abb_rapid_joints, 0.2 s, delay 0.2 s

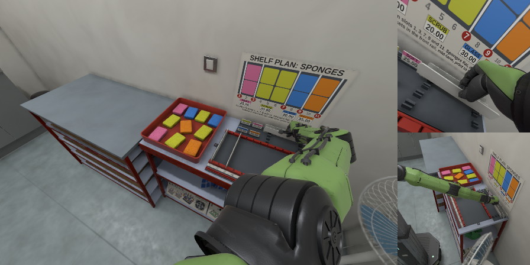R joints -42 69 38 -6 121, 121 -862 72, 7 -29 -95, 23 -93 30, 0, tips 15 39 124, 24 53 125, 6 52 125, -10 40 61. Torso joints 814. Base. Head -49 46. Camera 103 -61 716, 46 -52 -72, -75 -66 0
MoveAbsJ [-41.6,69.1,38.2,-6.0,121.0], vmax, fine, tool0;
g_MoveTo 0.0;
Set_thumb [15.1,39.3,124.2];
Set_index [23.9,53.1,125.0];
Set_middle [6.0,52.3,125.5];
Set_ring [-9.8,40.1,61.5];
Set_torso [814.4];
Set_base [0.0,0.0,0.0];
Set_head [-48.7,45.7];

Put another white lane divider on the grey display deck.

MoveAbsJ [-62.1,78.7,45.1,-3.3,142.6], vmax, fine, tool0;
Set_thumb [16.2,52.6,119.3];
Set_index [22.4,47.9,122.9];
Set_middle [5.8,45.3,122.0];
Set_ring [-9.8,40.6,58.2];
Set_base [0.1,0.0,0.0];
